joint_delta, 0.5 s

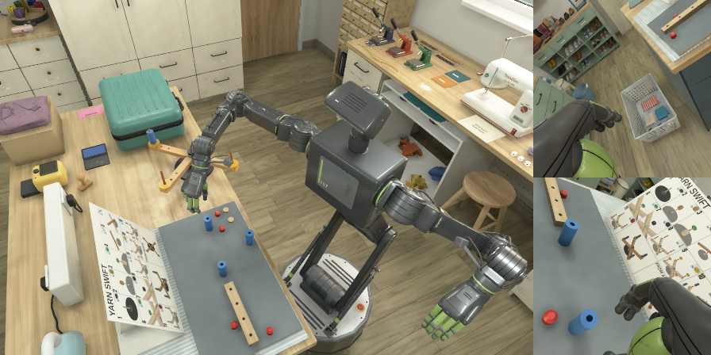R joints 98 83 -95 115 88 -57 6, 441 -333 127, -1 -1 -100, 89 45 -1, 47, tips 15 16 125, 23 77 125, 6 77 125, -10 40 66, -21 39 60. L joints 126 129 -80 127 102 -97 -9, 200 474 206, 0 1 -100, -98 17 0, 96, tips 15 12 123, 21 -106 124, 4 -106 125, -13 -107 122, -28 -104 102. Torso joints 453. Base. Camera 814 460 1150, -46 -52 -72, -75 66 0

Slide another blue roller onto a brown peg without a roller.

R490457464504497548480501t500500500i500501500m500500500r500500500l500500500 L499500500500500501500500 B500500500
